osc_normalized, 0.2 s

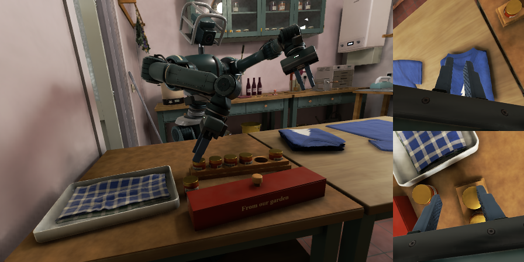R 497 -463 903, -27 -39 -88, -79 62 -3, 57. L 631 -48 1066, 43 -19 -88, -88 -30 -36, 18. Base. Camera 888 -767 1105, -76 60 -26, 64 77 -8

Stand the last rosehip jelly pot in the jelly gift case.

[0.043, -0.074, -0.006, 0.154, -0.147, -0.060, -0.04, 0.000, 0.000, 0.000, 0.000, 0.000, 0.000, 0.67, 0.000, 0.000, 0.000]
